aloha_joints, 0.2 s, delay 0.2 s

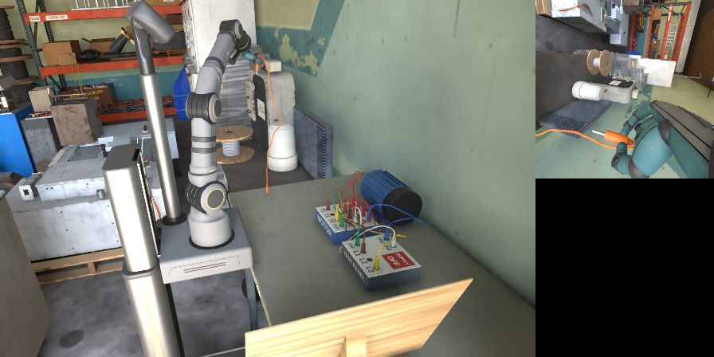R joints -27 3 32 55 -5 63 -56, 330 374 582, 73 14 -67, -14 99 5, 2, tips 12 28 90, 17 46 92, 5 38 52. Torso joints 587. Base. Camera 39 -1062 764, 18 89 -41, 97 -23 -6
[-0.480, 0.050, 0.560, 0.962, -0.095, 1.098, -0.969, 0.02, 0.012, 0.028, 0.090, 0.017, 0.046, 0.092, 0.005, 0.038, 0.052, 0.587, 0.000, 0.000, 0.000]

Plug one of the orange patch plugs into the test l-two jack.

[-0.407, -0.146, 0.610, 1.339, -0.575, 1.106, -0.293, 0.00, 0.017, 0.045, 0.080, 0.020, 0.030, 0.079, 0.005, 0.038, 0.053, 0.587, 0.000, 0.000, 0.000]
